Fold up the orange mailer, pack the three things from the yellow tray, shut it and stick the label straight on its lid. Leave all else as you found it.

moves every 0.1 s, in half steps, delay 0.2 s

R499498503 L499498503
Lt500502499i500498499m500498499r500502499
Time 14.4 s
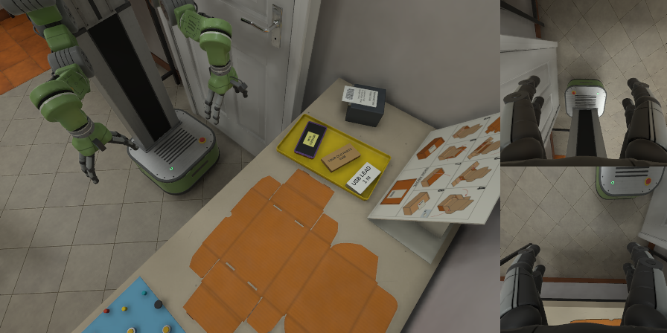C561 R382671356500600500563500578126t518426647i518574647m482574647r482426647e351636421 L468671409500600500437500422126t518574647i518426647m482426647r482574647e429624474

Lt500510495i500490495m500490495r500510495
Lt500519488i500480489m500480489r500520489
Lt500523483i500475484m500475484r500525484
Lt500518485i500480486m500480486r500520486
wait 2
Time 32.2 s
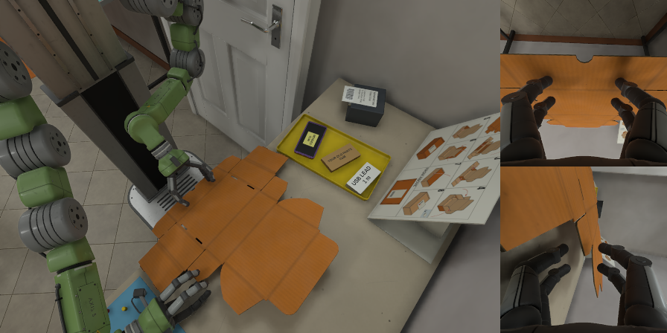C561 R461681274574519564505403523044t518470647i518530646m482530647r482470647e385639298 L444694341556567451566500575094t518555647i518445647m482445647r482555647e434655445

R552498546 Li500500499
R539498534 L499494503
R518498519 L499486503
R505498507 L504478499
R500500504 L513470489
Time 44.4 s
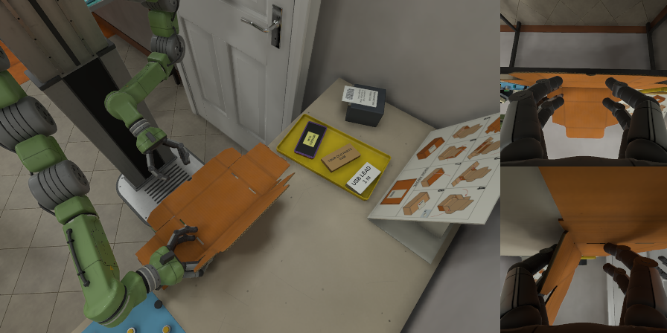C561 R453688296560553560428502570063t518460647i518538646m482540647r482460646e374642322 L427685356560556442570500572064t518540647i518460647m482460647r482540647e412655466

B497499500
Ri500499500r500507499
hold
Rr500506499
hold
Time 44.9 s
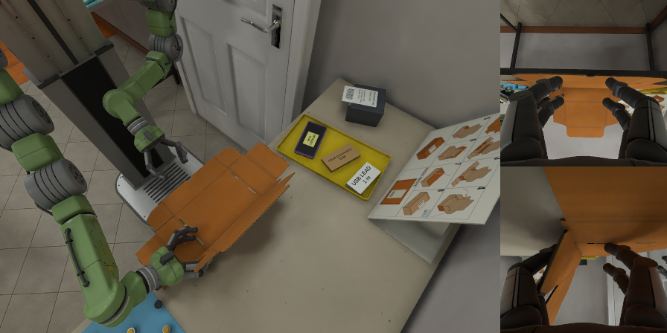C561 R453688296560553560428502570064t518460647i518539647m482540647r482461647e373641321 L425685357560556442569500572064t518540647i518460647m482460647r482540647e411655466

Ri500499501
hold
Ri500500501
hold
Rr500505499
hold
R499500503500500500500t500504500i500496500m500496500r500503499 L494502496
R499504503497500497500i500494499m500494499r500507499 L482514481
R499510503493500494500t500510499i500485498m500486498r500515498 L471532470
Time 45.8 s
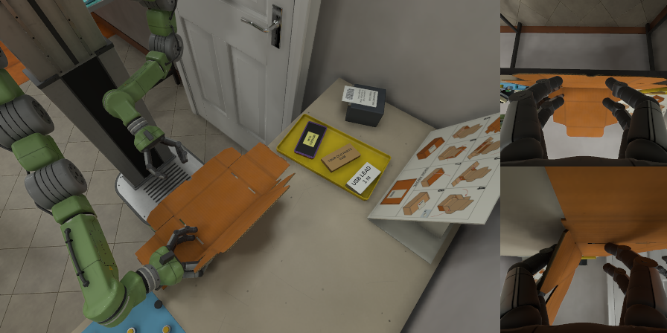C561 R453688296560553560428501570064t518460647i518540647m482540647r482460647e373641321 L425686356560556442570500572064t518540647i518460647m482460647r482540647e411655466

R495514504493500492500t500513497i500477495m500480496r500523496 L473560476
R493516505490500491500t500499500i500496500m500502501r500502500 L486582482
R491516505489498489500t500495501i500496501 L510578477
R490516508490498491500 L527554470
R492516507i500502502 L527522475501502502500
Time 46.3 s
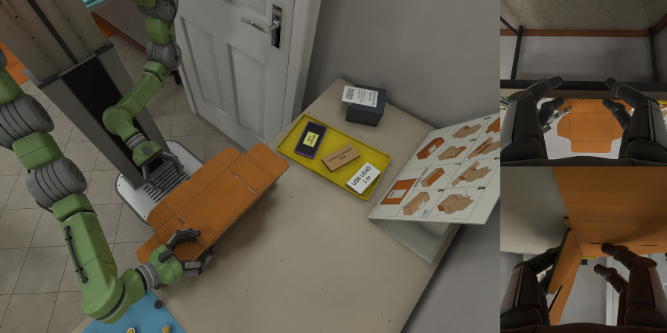C561 R453688296563552557429510570052t518465646i518534645m482533647r482461647e372644323 L422703349560555442569500572064t518540647i518460647m482460647r482540647e409659458

Ri500503502r500504500
Ri500505502r500506500 L501496497
hold
Ri500506503r500507499 L500498500
R500500500500500500500i500507503r500508499 L500500500
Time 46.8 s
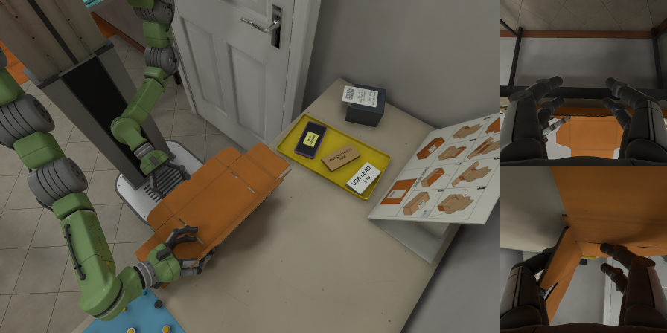C561 R453688297564552557429511570053t518464647i518533646m482536647r482460647e371645325 L425704346559556442570500572064t518540647i518460647m482460647r482540647e408660456

Rr500509499
Ri500507502r500509499
Ri500503501
Ri500502500r500507498
Rr500507498
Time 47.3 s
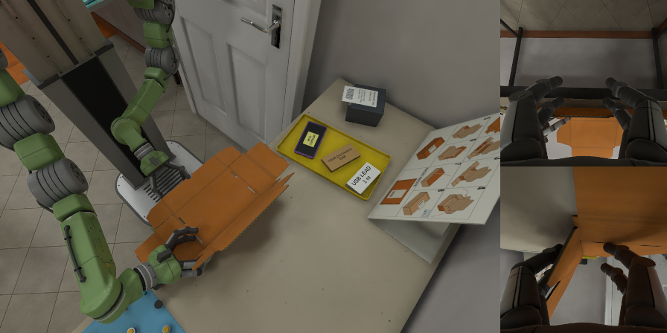C561 R453687296563552557429509570058t518464647i518538648m482536647r482463647e371644324 L425704346559556442570500571064t518540647i518460647m482460647r482540647e408660456

R496510506496500495500i500501499 L507476495503500503500
R491520510491498493500i500500499 L518438485510500509500
R490524513491498493500i500499500 L527416476514500514500
Ri500499501 L534416467515498516500
L542436458518498519500m500502500
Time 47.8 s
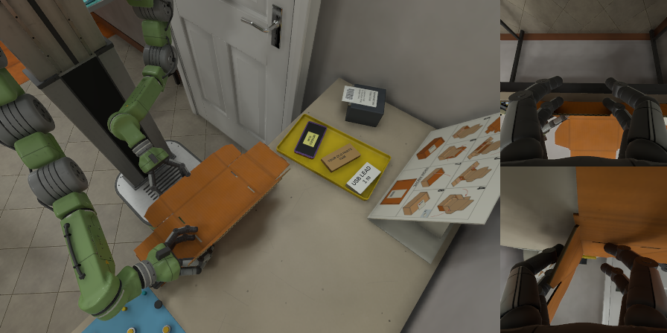C561 R452687297565552555429514569057t518464647i518537646m482536647r482464646e370646326 L427694344555563445570500571064t518540647i518460647m482458646r482540647e406658454

Rr500506499 L546454452519498521500
L546466454519498522500
L540478461523498525500
Rr500506500 L536492465525498527500m500501501
L534502467528498528500
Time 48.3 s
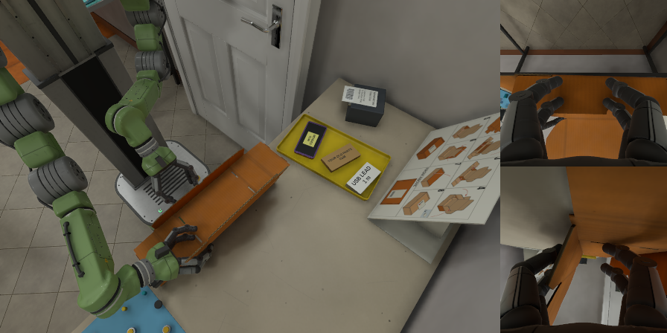C561 R452687297565552556430514570056t518464647i518536646m482536647r482464646e370646326 L437684334541581459570500571064t518540647i518460647m482460646r482540647e406652434

Ri500502502 L531508471525498525500
L527510475521498522500
L513504489511500511500
R496524506 L497492508497498497500
L481480529493498492500
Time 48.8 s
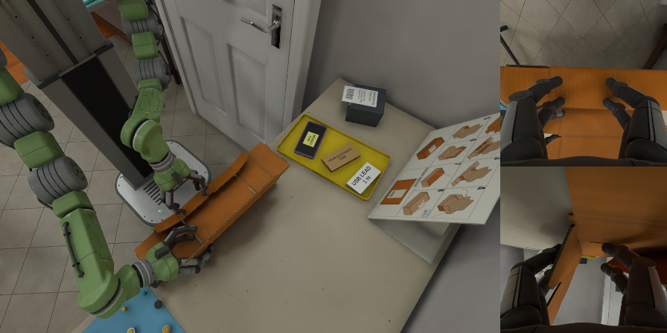C561 R452687297565551555430514570054t518464647i518534646m482536647r482463647e370646326 L443684329525594475570500571064t518540647i518460647m482461646r482540646e411645417

L470474550
Ri500503502 L477476563504504500500
Ri500504502 L497478563511514506500
L518476562515524511500
L530476561516530513500m500500499
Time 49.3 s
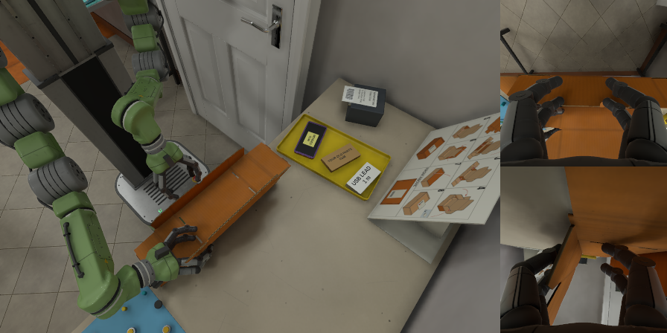C561 R452687297565551556430514570055t518464647i518535647m482536647r482463647e370646326 L438678342525593473574500568064t518540647i518460647m482460647r482540646e408645429

Ri500505502 L542480563513532510500
L555490569507532506500
Rr500507499 L566496575503530501500
L571502577499530498500
Ri500506501 L575504578497530497500
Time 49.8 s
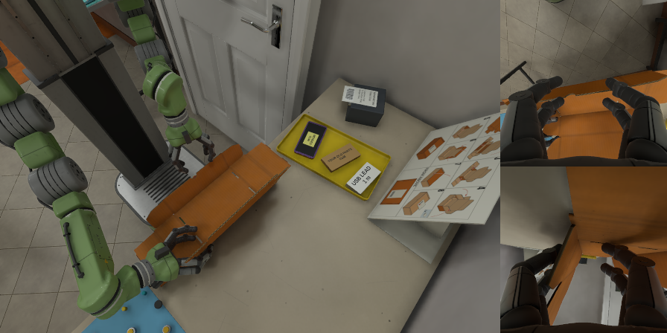C561 R452687297565552556430514570055t518464647i518535647m482536647r482464647e370646326 L450673360511596476590501544064t518540647i518460647m482460646r482540646e410643437

L577504577497530497500
Re495508508 L573508572495530498500e505516509
L568514564492528497500
Ri500506502 L558528544485522495500
L540548514476516494500
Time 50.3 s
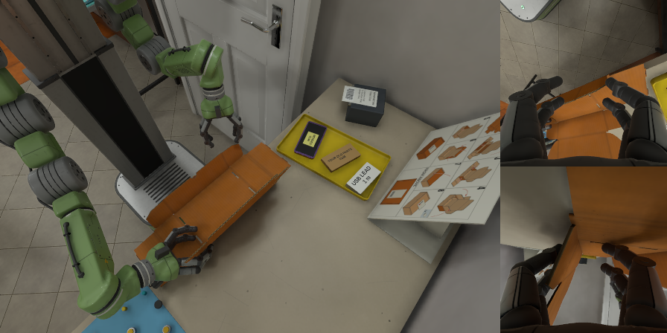C561 R452687297565552555430514570055t518464647i518535646m482536647r482464646e370646326 L471676381504594466599501515064t518540647i518460647m482460646r482540646e410647442

Ri500507502 L525556497473510496500
L517550489473506498500
L512534491481504497500
L505516496
hold
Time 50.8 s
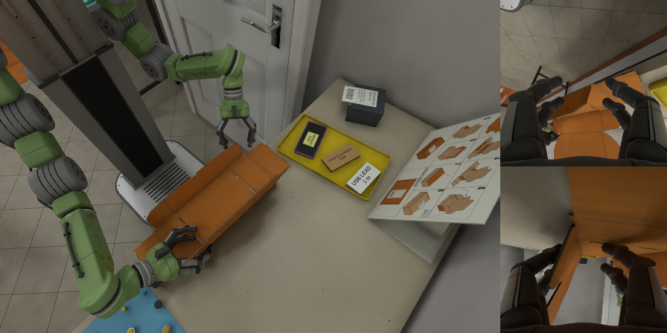C561 R452687297565552555430514570055t518464647i518535646m482536647r482464646e370646326 L477687380503585447600501507064t518540647i518460647m482460646r482540646e408655445

Ri500508502
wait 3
L499500498
Ri500509502
hold
hold
L521498494494508500500t500505500i500494500m500494500r500506500
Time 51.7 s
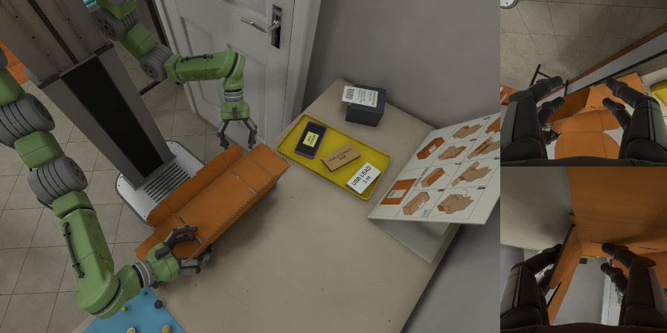C561 R452687297565552555430514570055t518464647i518535646m482536647r482464646e370646326 L477688380504585447600500507064t518540647i518460647m482460646r482540646e408656445

L541496488487516501500t500511500i500488500m500488500r500511500
L547496482483522500500t500513500i500487500m500486500r500513500
Ri500510502 L543494477481528501500m500490500
L534494472479530502500
L526492466482530503500i500498500
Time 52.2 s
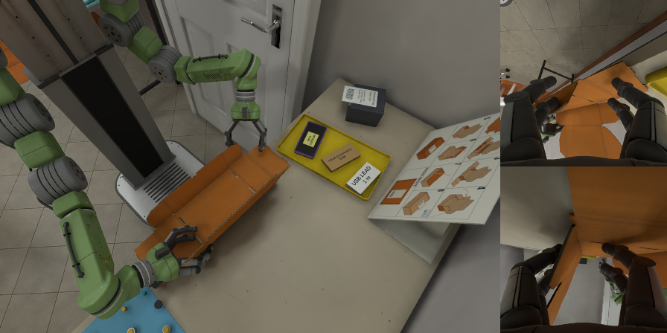C561 R452687297565552555430514570055t518464647i518535646m482536647r482464646e370646326 L485686376493578438600501490088t518553647i518448647m482447646r482552647e419655441

L518494463482532503500
Rr500506500 L514494460481532505500
Ri500510502 L509496458481530507500
L504496455483530507500m500502501
L499496453487532505500
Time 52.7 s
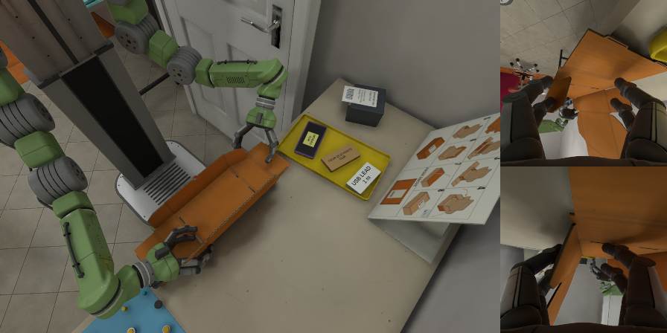C561 R452687297565552555430514570056t518464647i518536647m482536647r482464647e370646326 L490685364467564430591501458091t518554647i518446647m482445646r482553647e437651435

L491494450490532506500
L481496445491532505500
Ri500510502 L471498443495532504500
L467500455498524501500
L473502474500516500500m500502500
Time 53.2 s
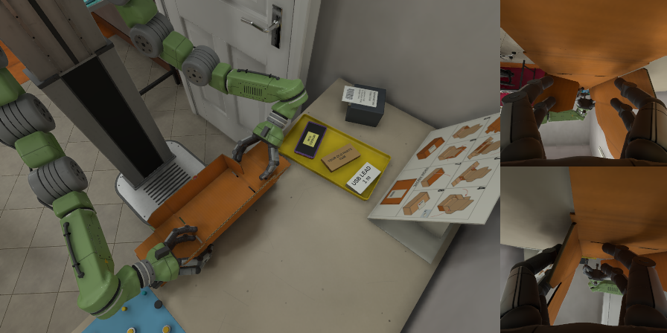C561 R452687297565552555430514570056t518464647i518536647m482536647r482464647e369646326 L486683352445556438575500434091t518554647i518446647m482446647r482553647e451644424

Ri500510501 L505508513500508500500
L544512547
Rr500506499 L569510566500494500500
Ri500511502 L577508565500490500500m500499500
L578506540502488499500
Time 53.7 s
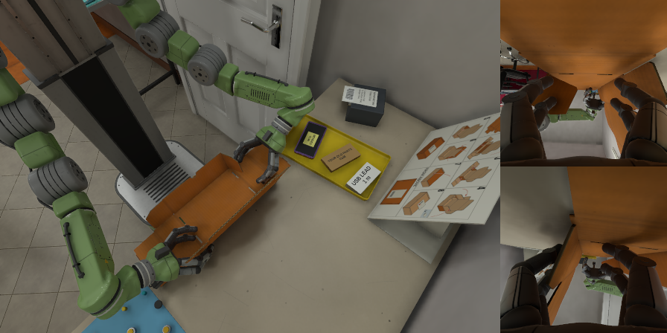C561 R452687297565552555430514570056t518464647i518536646m482536647r482464647e370646326 L491685358441555441571500429091t518554647i518446647m482447647r482553647e458640424

L576500507502488499500
L551502471
L520504447501500497500
Ri500511502 L486504452501510497500
Rr500506499 L463502471501518497500
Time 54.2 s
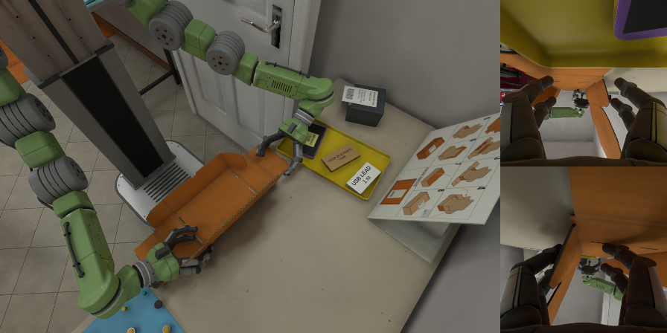C561 R452687297565552555430514570056t518464647i518536646m482536647r482464647e369646326 L506686357444555438575500434091t518554647i518446647m482447647r482553647e472630422

L458496503499526498500
Rr500506498 L463488527500530500500
Ri500511502 L461486526500520500500
Re497512508 L450488515e452538514
Rr500504499e497514508 L444494498501496502500e437550516
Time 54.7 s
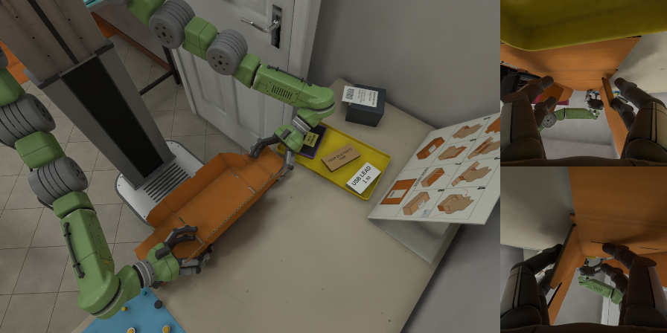C561 R453687297565552556429514569056t518464647i518536646m482536647r482465646e369646326 L497685358434556450560499420091t518554647i518446647m482447647r482556646e470628418

L447502475501488502500r500497501
L448510456501484502500r500497501
Ri500512502r500504500 L450512444500486500500
L456508448500490500500r500498500
L463504461499494503500r500499500
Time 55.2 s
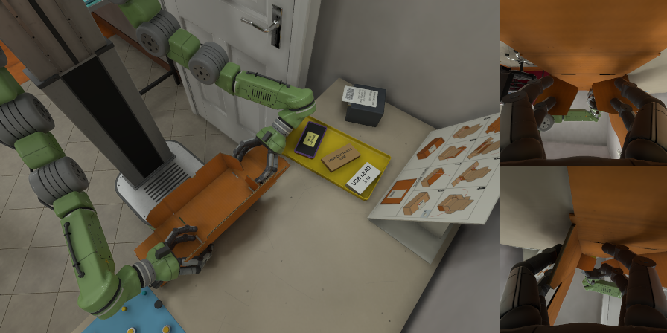C561 R452687297565552556429514569055t518464647i518535646m482536647r482464646e370646326 L483686351439556444567500426091t518554647i518446647m482446647r482553647e454641421

L480500482498496501500
Ri500512502 L501498504500498500500r500501500
L530496527
L557496553m500499499r500502500
Ri500513502 L563496563497496499500
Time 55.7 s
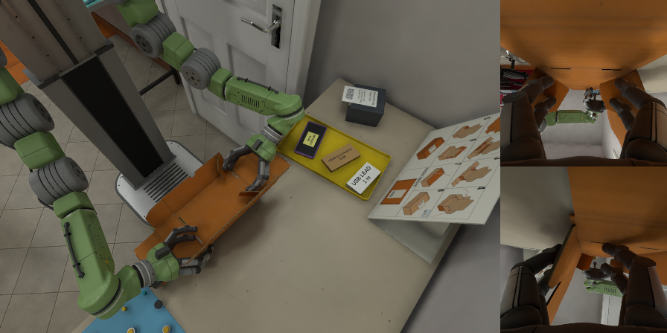C561 R452687297565552556429514569056t518464647i518536646m482536647r482463647e370646326 L481685349440556442570500428091t518554647i518446647m482447647r482552647e451643421

Rr500506500 L551496559495492498500
L531500546492484497500
L507502529489474494500
Rr500506499 L493502520484470493500
L491502516482468492500
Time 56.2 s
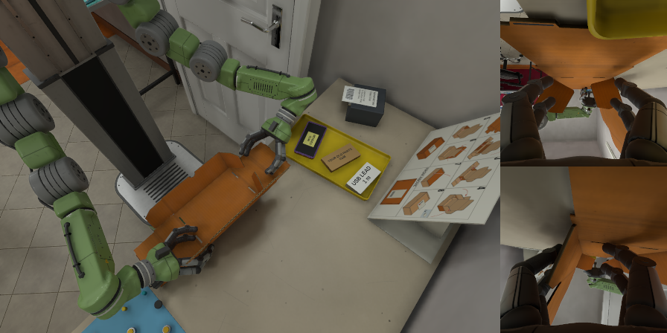C561 R452687297565552556429514569056t518464647i518536647m482536647r482463647e370646326 L493685363452553430580492440091t518554647i518446647m482446646r482553647e452645430

L493504516484468491500
L493506516484468493500
Rr500507499 L491504525485472495500
L481506546488480496500
L473508568493490498500
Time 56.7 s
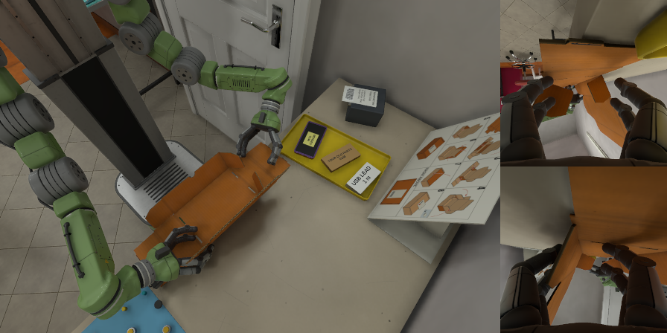C561 R452687297565552556429514569056t518464647i518536647m482536647r482463647e370646326 L492686367476544414591480465091t518554647i518446647m482446646r482553647e432656440

L465508587
L465508587500500500500
Rr500507498 L471508574m500500501
L480506548
L491502521
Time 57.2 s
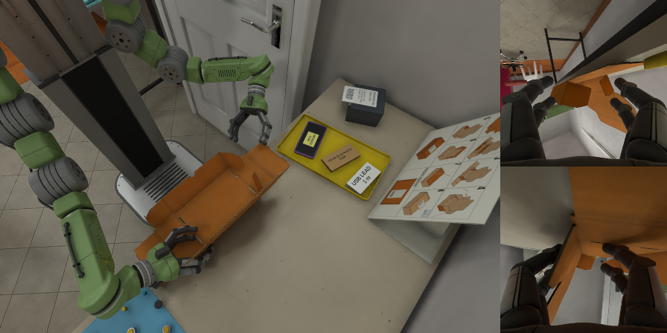C561 R452687297565552555429514569056t518464647i518536647m482536647r482464647e370646326 L483688390482542411593478471091t518554647i518446647m482446646r482553647e418659446

Ri500513502
hold
hold
Rr500506499 L484518515
L473538530
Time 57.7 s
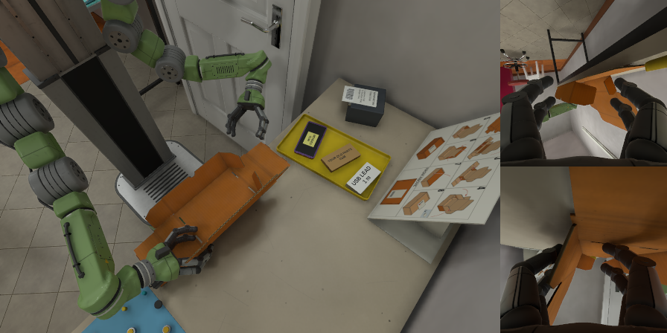C561 R452687297565552556429514569056t518464647i518536647m482536647r482464646e370646326 L482688391481542411593478470091t518554647i518446647m482446647r482553647e418658446

L476564527500498500500
L486582514
L504574494
L523548476
L531516469
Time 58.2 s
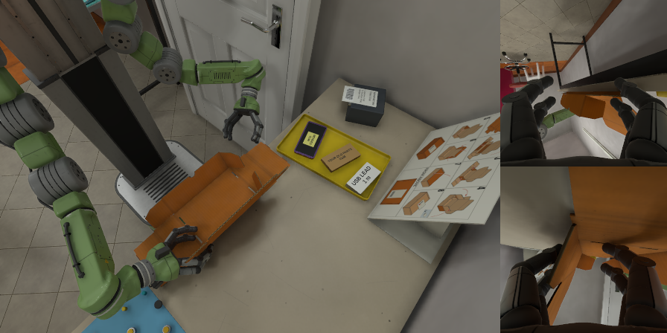C561 R452687297565552555429514569056t518464647i518536647m482536647r482464646e370646326 L480705394481541411593478470091t518554647i518446647m482446647r482553647e416662447

Rr500506500 L526490468
Ri500514502 L508464471
L492444475
Ri500514501r500505499 L481438473
R493526509494500496500 L476440466
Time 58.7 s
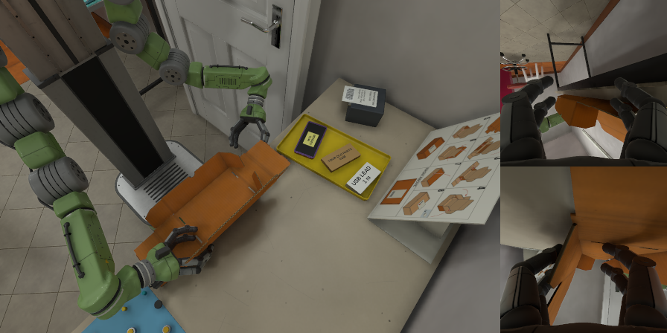C561 R452687297565552555429514569056t518464647i518536647m482536647r482465647e370646326 L483700387482542411593478470091t518554647i518446647m482446647r482554647e419661446

R492522512488500492500i500513501 L476444460
R488520513483500485500 L476448456
R488520513480500482500 L475452452
R488518513478500481500 L474456450
R489518511480500482500 L476464456r500501500
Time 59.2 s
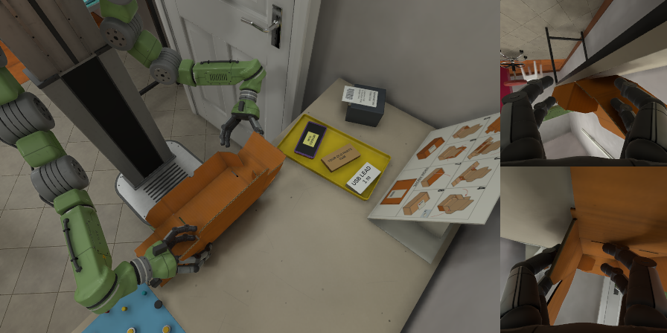C561 R452686297570551550432526569056t518464647i518536646m482536647r482464647e366651330 L477685377482542411593479471091t518554647i518446647m482446647r482554647e412660445

R491520510483500485500 L478474466
L486486482
Ri500515502
Lr500500499
Rr500504500 L501502497
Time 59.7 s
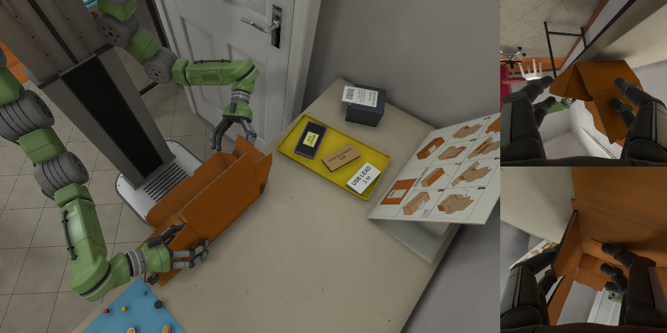C561 R451686298575549545435538566055t518464647i518535646m482536647r482465647e363655335 L472679370482542411593479471091t518554647i518446647m482446647r482555647e410659445

Ri500516502
Lt500498500i500501500r500497500
L499502498498500494500t500493500i500507500m500506500r500492501
Ri500516502r500503499 L499506496495498487500t500488500i500511500m500511500r500486501
Ri500517502 L496508495492498480500i500511500m500511500r500486501
L493510494490496474500t500493500i500504500m500510500
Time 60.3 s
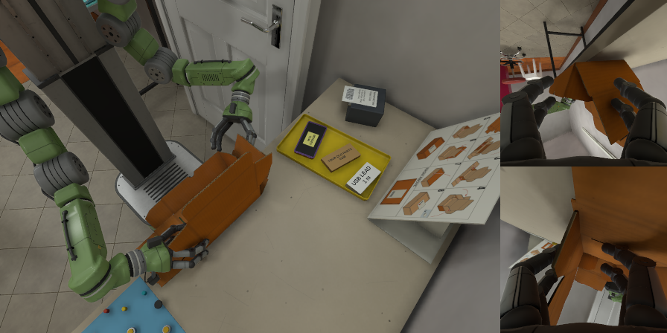C561 R451686298575549545435538566055t518464647i518535646m482536647r482465647e363655335 L472679370483541410593475471084t518550647i518450647m482448647r482553646e408660445

L496508489491496476500i500505500m500504500r500495500
L496506484495496481500t500508500i500502500m500501500r500499500
L500500478502496489500t500499500i500511499m500510499r500488499
Rr500502499 L504492473509496496500t500492499i500517497m500518497r500481497
R497524503497500497500i500518502 L505490468513496501500t500484498i500525495m500525495r500475495
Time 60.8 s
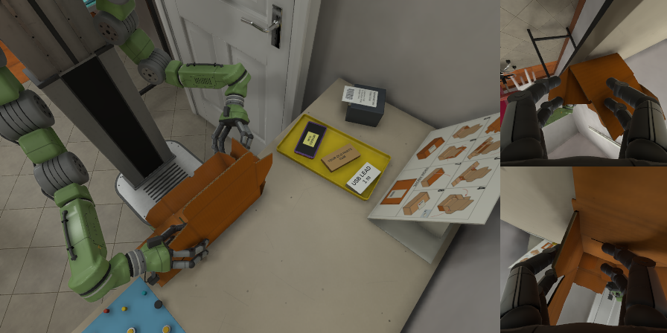C561 R451686298575549545435538566055t518464647i518535647m482536647r482465647e363655335 L472681366495538408586456477070t518546647i518460647m482459647r482542647e402661447

L501492465516496502500t500499500i500494501m500495501r500504501
L493492466518494502500m500487502r500513502
R498524505i500518501 L488492468522492500500i500482503m500481502r500519503
L480496465524492501500i500481503m500491500r500508500
Ri500521501 L479498468524490501500i500484502r500501500
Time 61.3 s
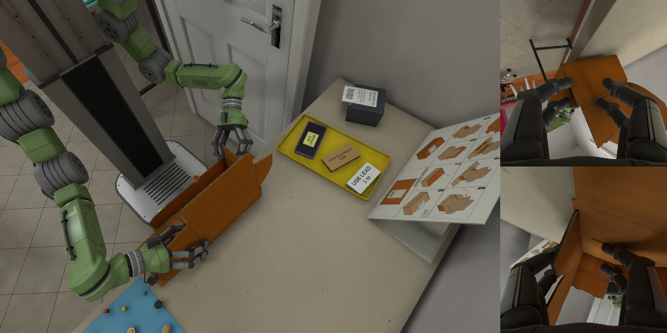C561 R450686298575549545436539566054t518464647i518534647m482536647r482463646e363655335 L472679360498551414588459474051t518539647i518472644m482463647r482537647e405660446

Rr500506500 L481506473516492502500i500484502m500502500
Ri500523501 L486516475508494503500i500485503m500504501
Rr500508500 L491522482503496503500i500487502m500507501
Ri500524501r500510500 L494526485i500486503m500509501r500497500
Ri500525501r500511500 L495522487i500485502m500510500
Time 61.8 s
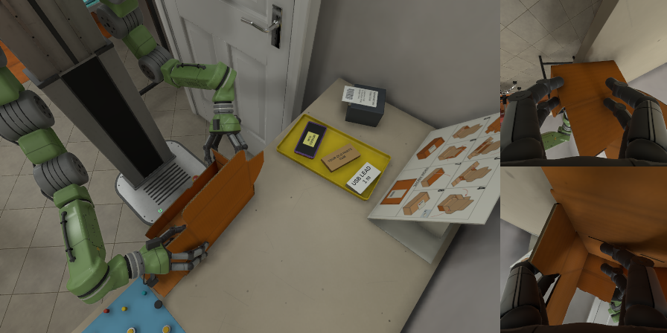C561 R450686297576548544436539566053t518464647i518533646m482536647r482459646e362655334 L469680356502565424589464472061t518540647i518463645m482452646r482543647e406658446

Rr500512500 Li500483502m500512500r500494500
Ri500526501r500513500 L495514487i500482502m500513500r500493500
Ri500527500r500513499 Li500481502m500515500r500492500
Rr500514499 Li500480502m500516500r500491500
Ri500527500 L496510491i500479502m500517500r500490500
Ri500528500r500515499 L497508493i500478502m500518500r500489500
Ri500528499r500515498 L499504498499496503500i500477501m500520499r500489500
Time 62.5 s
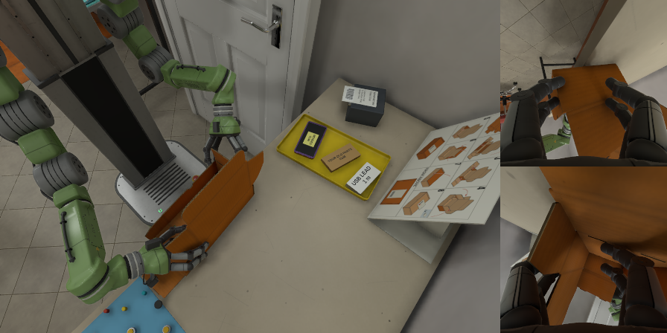C561 R450686297576548544436540566054t518464647i518534647m482536647r482461647e362655334 L469682356502566425589465472060t518540647i518464646m482453646r482544646e406658446

Ri500528499r500515498 L499500503500492504500i500477501m500521499r500489500
Ri500528499r500515498 L496498506503488507500i500476500m500523499r500490500
Rr500515498 L490496508504484511500m500524498
Rr500515497 L493496505502486512500i500477499m500524498r500498500
R498524516496498501500i500527499 L498494501500490511500i500478498m500524497r500505500
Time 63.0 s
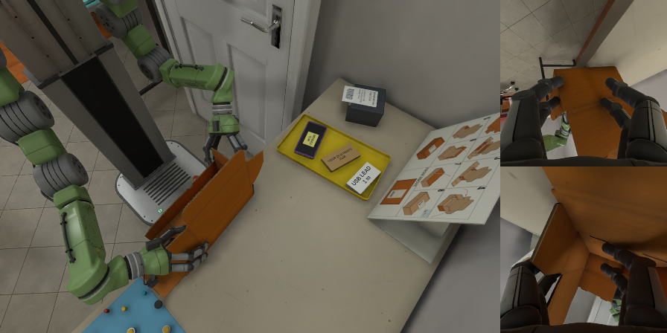C561 R451686297576547544437539566056t518464647i518536646m482536647r482463647e362655334 L468681358505568427592469477063t518540647i518461648m482455647r482533647e404658447

R498524516 L506492493498496507500m500525497r500507500
L515496490497502503500i500503499m500518497
L521496488494506502500i500516500m500513497r500503500
Rr500512498 L519496488492508501500i500517500m500509498
Ri500524500 L512494491491506499500i500512500m500507499
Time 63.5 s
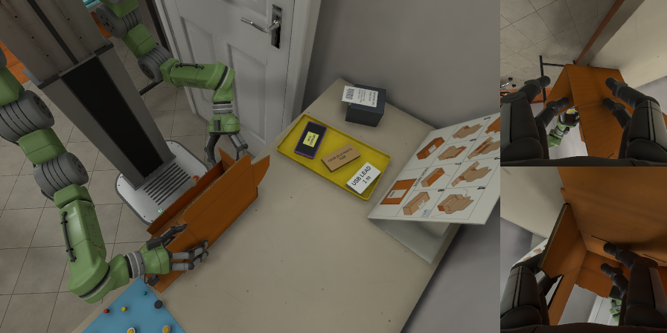C561 R451685297577546544437539568058t518464647i518538646m482536647r482465646e362655335 L470681358502568427594473477076t518540647i518448647m482469646r482541647e407657445

L505492496491504499500m500504499
Ri500523500r500511499 L499492498490502497500m500502500r500498500
Ri500522500 L497492499490502497500m500501500r500497499
Rr500510499 L496494501m500499500
Lm500498500r500496499
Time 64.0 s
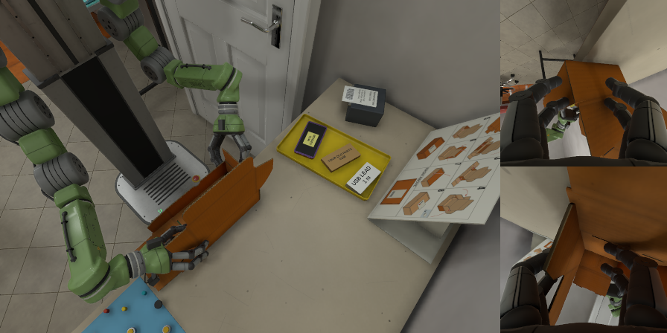C561 R451685297577546544437539568058t518464647i518538647m482536647r482465646e362655335 L471680357500562422592470475064t518540647i518460647m482469646r482543647e407658445

Ri500521500r500510499 Lm500497500r500495500
Lm500496500
Ri500520500r500509499 Lm500495501
L499496498497504497500m500495501r500495500
L501492497496506495500m500496501
Ri500519501 L499490492498506494500m500497500
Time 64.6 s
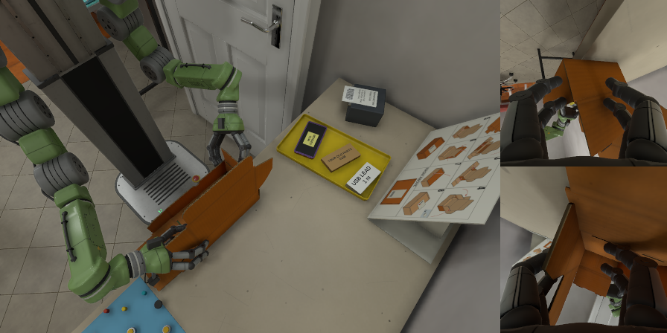C561 R451685298576547545437539567058t518464647i518538647m482536647r482465646e362655335 L471679357500561421592469475064t518540647i518460647m482463647r482541646e407658445

L490494487500504494500
Ri500518501r500508500 L483500483504502494500
L480508482507500497500
L482516486508498499500
L487524490507498497500
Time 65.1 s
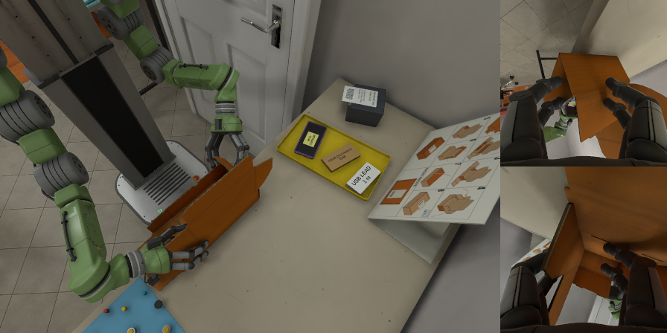C561 R451685298576547545437539567057t518464647i518537647m482536647r482464647e362655335 L469678354501562422590465474064t518540647i518460647m482460647r482542646e407658445

Ri500518501 L491530493r500493501
L494532496
Rr500510499 L499526498r500492501
Ri500518500 L500520500r500491501
Rr500510498 Lm500501500r500490501
